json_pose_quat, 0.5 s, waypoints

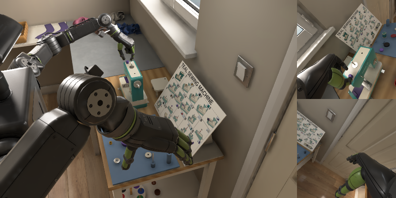R 360 -334 511, 0 0 -100, 100 0 0, 96, tips 15 -12 123, 21 106 124, 4 106 125, -13 107 122, -28 104 102. L 490 513 239, 2 -3 -100, -87 49 -3, 12, tips 15 -27 124, 15 -67 125, 6 -41 71, -10 -40 63, -21 -39 58. Base. Camera 261 -632 930, 22 73 -64, 96 -30 -1
{"right": {"position": [0.360, -0.334, 0.511], "rotation": [0.001, -0.708, -0.707, 0.000], "gripper": 0.096, "thumb": [0.015, -0.012, 0.123], "index": [0.021, 0.106, 0.124], "middle": [0.004, 0.106, 0.125], "ring": [-0.013, 0.107, 0.122], "little": [-0.028, 0.104, 0.102]}, "left": {"position": [0.490, 0.513, 0.239], "rotation": [0.000, 0.503, -0.864, 0.020], "gripper": 0.012, "thumb": [0.015, -0.027, 0.124], "index": [0.015, -0.067, 0.125], "middle": [0.006, -0.041, 0.071], "ring": [-0.010, -0.040, 0.063], "little": [-0.021, -0.039, 0.058]}, "base": [0.000, 0.000, 0.000]}

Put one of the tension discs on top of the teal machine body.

{"left": {"position": [0.489, 0.514, 0.241], "rotation": [0.001, 0.502, -0.864, 0.020], "gripper": 0.013, "thumb": [0.015, -0.026, 0.124], "middle": [0.006, -0.043, 0.074], "ring": [-0.010, -0.040, 0.066], "little": [-0.021, -0.039, 0.059]}}
